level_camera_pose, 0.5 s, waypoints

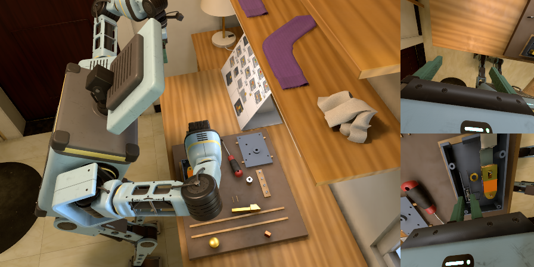R -64 1078 714, 0 100 1, -98 0 -20, 15. L -208 828 1111, 0 100 0, 13 0 -99, 110. Base. Camera 1152, -6 78 63, 100 7 0
R484770429500600501402500480015 L448707528500600500513500401110 B500500500

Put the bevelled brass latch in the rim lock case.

R501765411500600499429499430031
